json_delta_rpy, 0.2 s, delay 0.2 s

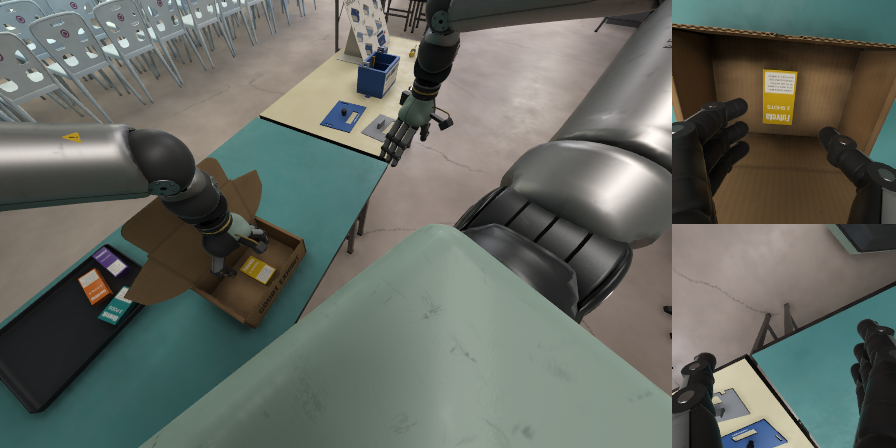R 405 -537 192, 0 0 -100, 0 100 0, 126, tips 0 -75 145, 23 74 147, 0 74 147, -23 74 147. L 419 -10 123, 1 0 -100, -41 91 0, 66, tips 0 42 145, 23 -41 147, 0 -41 147, -23 -41 147. Base. Head -38 57. Camera 109 -46 615, 42 -33 -84, -62 -79 0

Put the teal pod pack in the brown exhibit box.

{"left": {"position": {"x": -21.4, "y": 39.5, "z": 33.7}, "grip": 0.80, "thumb": {"thumb_x": 0.0, "thumb_y": 6.7, "thumb_z": 0.1}, "index": {"index_x": 0.0, "index_y": -6.7, "index_z": 0.1}, "middle": {"middle_x": 0.0, "middle_y": -6.7, "middle_z": 0.1}, "ring": {"ring_x": 0.0, "ring_y": -6.2, "ring_z": 0.1}}}
